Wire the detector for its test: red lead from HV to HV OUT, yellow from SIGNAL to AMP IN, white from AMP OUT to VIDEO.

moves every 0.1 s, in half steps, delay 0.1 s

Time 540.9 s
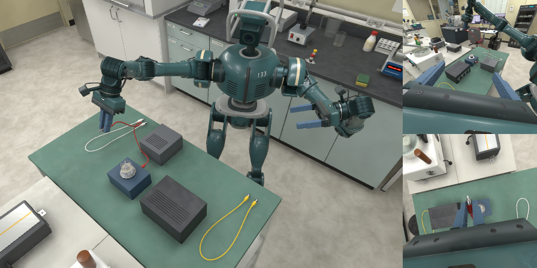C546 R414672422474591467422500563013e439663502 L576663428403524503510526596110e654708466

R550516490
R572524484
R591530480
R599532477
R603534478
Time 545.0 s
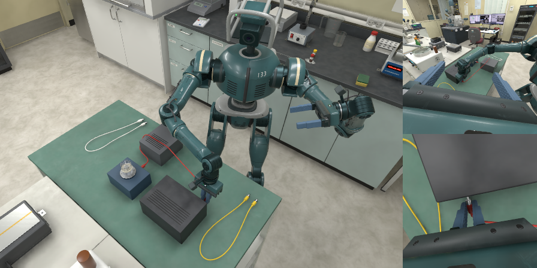C546 R500763407488598486422500563013e465702476 L576663428403524503510526596110e654708466

R493500489
R493500491
R495500491
R495498489
R495498489
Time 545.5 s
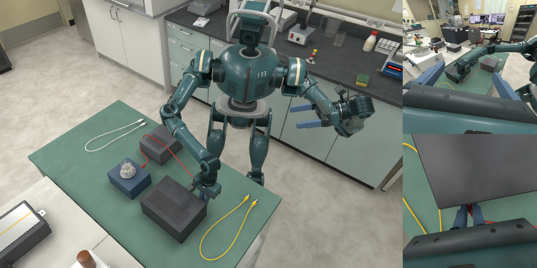C546 R499763405488598486422500563013e466702476 L576663428403524503510526596110e654708466

hold
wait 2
R495498489
R491498487
R488498483
R486500480
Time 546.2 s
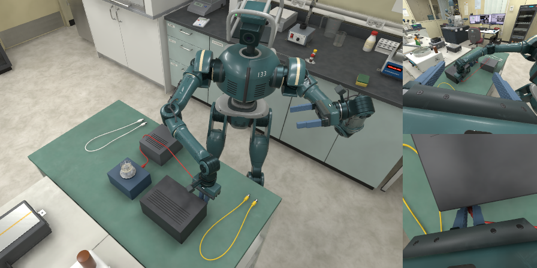C546 R498763405489599487422499563013e466702475 L577663428403524503510526596110e654708466

hold
hold
hold
R497500494
R500500498
